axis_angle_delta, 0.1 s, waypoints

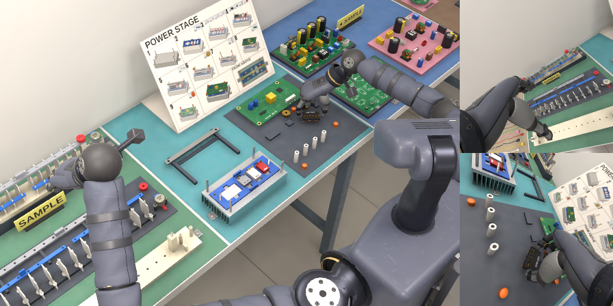R 609 -364 29, 0 -1 -100, 62 78 0, 32, tips 15 13 124, 15 78 126, 7 44 64, -10 41 57, -21 40 52. L 539 420 353, 0 0 -100, -99 -17 0, 96, tips 15 12 123, 21 -106 124, 4 -106 125, -13 -107 122, -28 -104 102. Base. Camera -208 688 1333, 49 -44 -75, -65 -76 1

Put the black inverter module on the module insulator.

right position: -0.7 -0.2 0.4; rotation: 0.00 0.00 -1.00 25.2; gripper: 1.7; thumb: 0.1 1.0 -0.1; index: 0.1 -1.0 -0.1; middle: 0.0 0.1 -0.2; ring: 0.0 0.1 -0.1; little: 0.0 0.1 -0.1
left position: 0.0 0.0 0.0
base: 0.0 0.0 0.0
